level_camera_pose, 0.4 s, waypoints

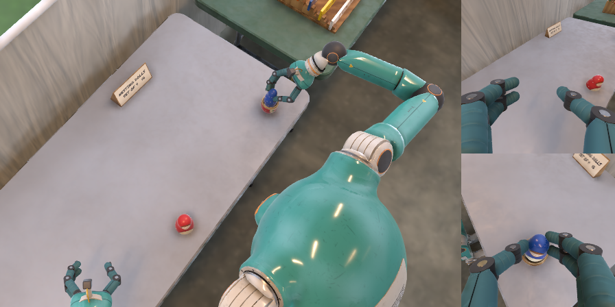R 234 1399 836, -66 73 -17, -42 -18 89, 22, tips 0 -21 145, 12 18 147, -12 19 146. L -251 1256 239, -16 55 82, 99 11 11, 54, tips 0 36 145, 12 -35 146, -12 -35 146. Base. Camera 2245, 6 91 40, 100 -7 0
R559850459434573483458482589022t500500500i500500500m500500500 L437814310484555582599511511054t500500500i500500500m500500500 B500500500

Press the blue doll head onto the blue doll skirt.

R559856459434573484458482589008t500511496i500489496m500491496 L437814310485555582599511511054
